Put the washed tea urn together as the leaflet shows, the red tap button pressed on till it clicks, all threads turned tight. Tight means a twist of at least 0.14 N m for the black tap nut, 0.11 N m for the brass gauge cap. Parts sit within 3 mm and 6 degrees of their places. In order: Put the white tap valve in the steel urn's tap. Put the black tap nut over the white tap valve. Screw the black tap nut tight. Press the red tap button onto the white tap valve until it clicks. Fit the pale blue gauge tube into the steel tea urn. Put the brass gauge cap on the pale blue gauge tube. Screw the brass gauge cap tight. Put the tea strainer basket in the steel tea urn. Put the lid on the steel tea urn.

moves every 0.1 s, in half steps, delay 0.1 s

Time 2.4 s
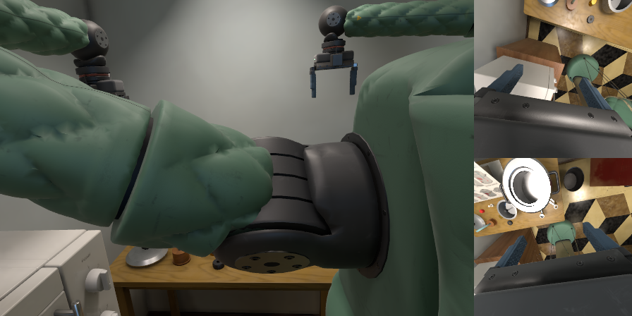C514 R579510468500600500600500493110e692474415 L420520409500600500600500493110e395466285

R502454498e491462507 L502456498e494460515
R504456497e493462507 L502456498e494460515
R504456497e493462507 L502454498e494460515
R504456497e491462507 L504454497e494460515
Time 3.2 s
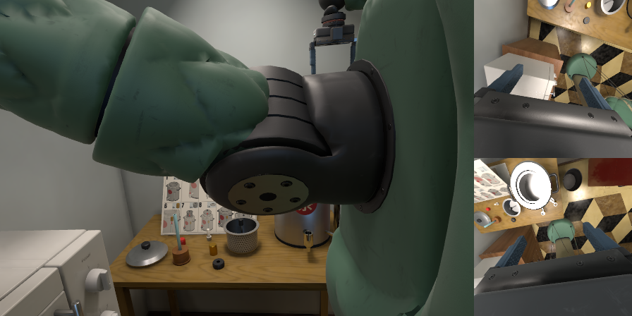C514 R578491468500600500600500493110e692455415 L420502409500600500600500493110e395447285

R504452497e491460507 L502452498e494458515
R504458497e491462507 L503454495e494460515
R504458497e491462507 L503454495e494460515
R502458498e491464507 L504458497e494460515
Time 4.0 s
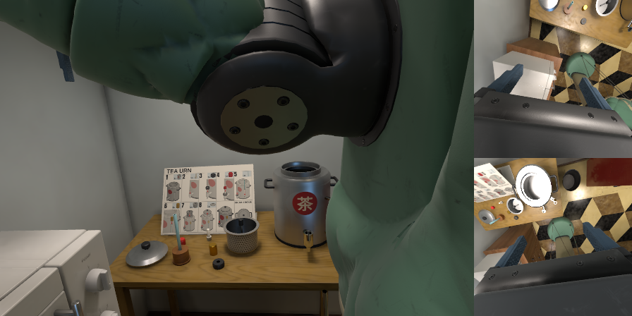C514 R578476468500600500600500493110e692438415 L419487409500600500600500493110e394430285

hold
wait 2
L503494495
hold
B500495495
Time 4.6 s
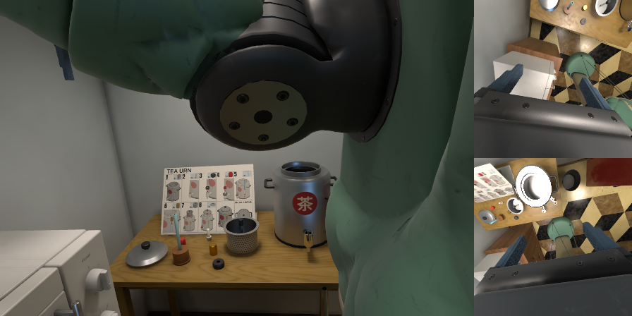C514 R578475469500600500600500493110e692437415 L419486409500600500600500493110e395429285

B500483482
R510496496 B499468467
B498456456
B498452452
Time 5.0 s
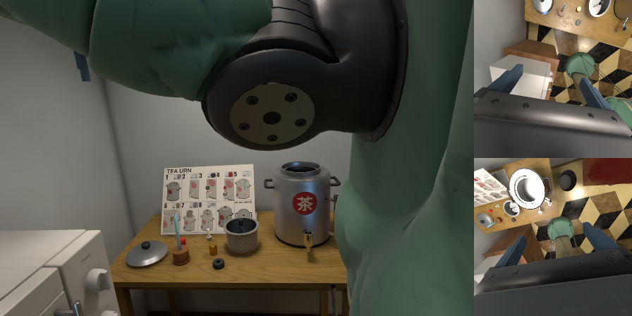C514 R592475467501600500599499487110e707437406 L430487416501600500599499487110e401428293

B499453453
B499463462
B500477476
hold
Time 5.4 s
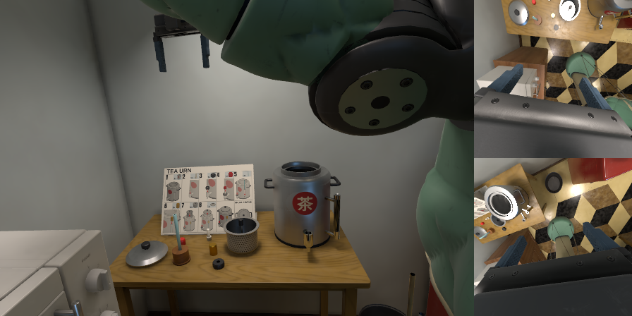C514 R639475459499600500597501474110e738437385 L472484429499600500597501475110e421429311

hold
hold
hold
hold
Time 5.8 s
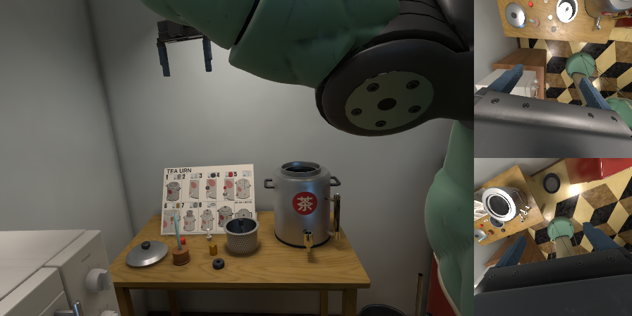C514 R636475459501600499596499473110e738436384 L469487432501600500596499473110e422429314

hold
hold
hold
hold
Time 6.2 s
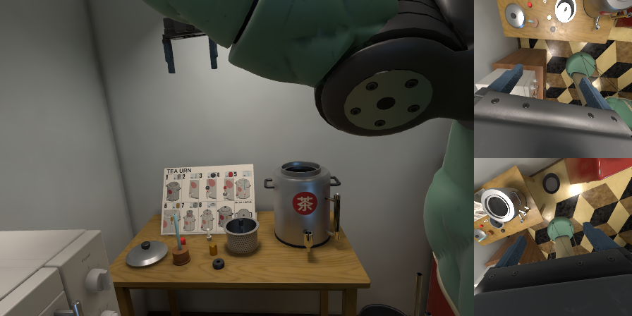C514 R642475458499600500596500473110e741437382 L474485431499600500596501473110e423428314

hold
R500498498
L505496495
L507496495
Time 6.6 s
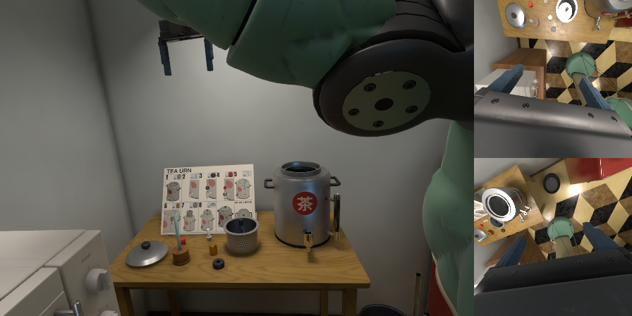C514 R638475459501600499596499473110e740437384 L470487432501600500596499474110e422429314

L500500498502498500500e491514518
L488508504502496498500e485524519
R495496497 L477516508501494496500e483532519
L469524511501494494500e481536519
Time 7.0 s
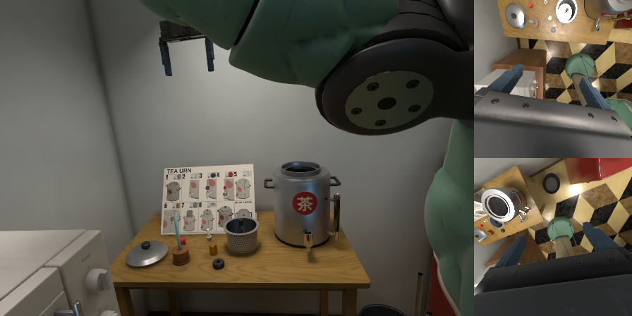C514 R641475458500600500596500473110e741437383 L471487432501600500597499475110e421431314

L468528513501494494500e477542522
L470530515503492493500e475548524
L472536516503492493500e474554526
L471540519501492494500e474558528
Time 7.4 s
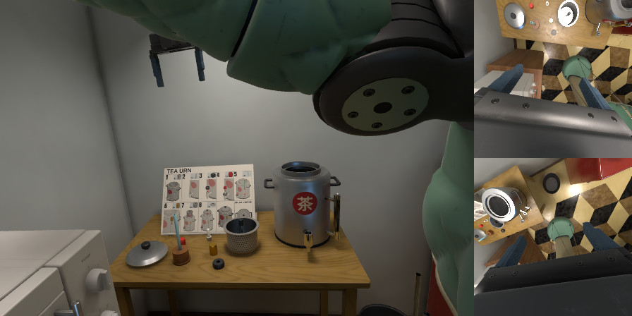C514 R639475458500600500596500473110e740437383 L463494436506600501598495480110e417439315

L469546523501492494500e475562532
L468552527501492494500e473568535
L468560529501492494500e474572539
L471566533501492494500e476574542
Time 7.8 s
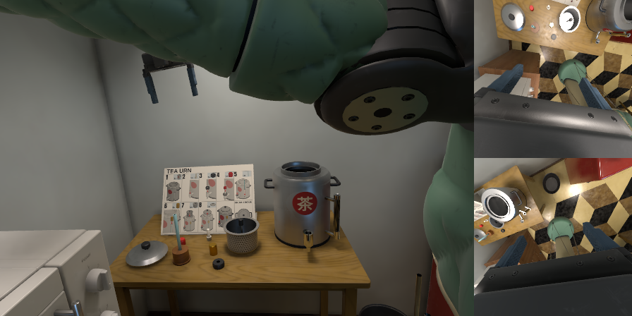C514 R640475458500600500596500473110e740437383 L457504441511599503598489485110e412451318

L475570534499492496500e479574548
L482570537499492496500e482574553
L490572540499494496500e485574557
L494572541500494498500e489570562
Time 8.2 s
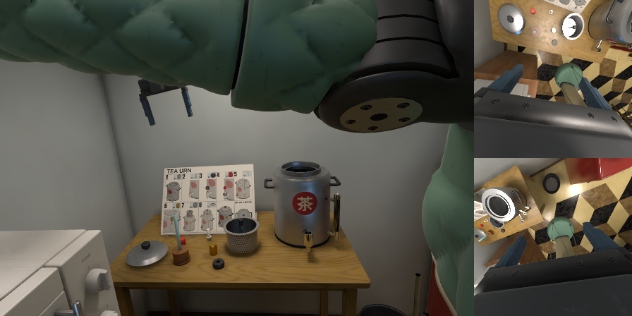C514 R639475458500600500596500473110e740437383 L450520449515599503598485491110e408466325

L499572543498496498500e492570564
L503576546498496498500e495570570
L506572550e499562569
L510568549498498502500e503554570
